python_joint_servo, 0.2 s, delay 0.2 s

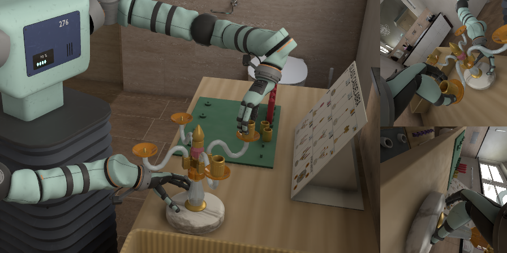R joints 40 29 -68 94 4 -27 -4, 468 35 36, 80 14 -59, -12 99 8, 80, tips 2 -6 103, 13 88 104, 3 85 105. L joints 73 40 -46 58 131 -96 -30, 586 140 248, -2 -2 -100, -6 100 -2, 39, tips 13 -14 105, 20 -65 105, 5 -66 106. Torso joints 290. Base. Camera 1036 -834 818, -47 74 -48, 84 55 2
right.servo_j([0.690, 0.506, -1.195, 1.640, 0.062, -0.465, -0.076])
right.gripper.move(0.080)
right.move_thumb(0.002, -0.006, 0.103)
right.move_index(0.013, 0.088, 0.104)
right.move_middle(0.003, 0.085, 0.105)
left.servo_j([1.278, 0.693, -0.804, 1.015, 2.295, -1.681, -0.524])
left.gripper.move(0.039)
left.move_thumb(0.013, -0.014, 0.105)
left.move_index(0.020, -0.065, 0.105)
left.move_middle(0.005, -0.066, 0.106)
torso.move(0.290)
base.move(0.000, 0.000, 0.000)

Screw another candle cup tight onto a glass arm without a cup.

right.servo_j([0.692, 0.501, -1.201, 1.621, 0.064, -0.458, -0.077])
right.gripper.move(0.078)
right.move_thumb(0.013, -0.006, 0.105)
right.move_index(0.018, 0.085, 0.105)
right.move_middle(0.003, 0.084, 0.105)
left.servo_j([1.265, 0.713, -0.807, 1.063, 2.255, -1.626, -0.470])
left.gripper.move(0.044)
left.move_thumb(0.013, -0.011, 0.104)
left.move_index(0.020, -0.067, 0.105)
left.move_middle(0.005, -0.068, 0.105)
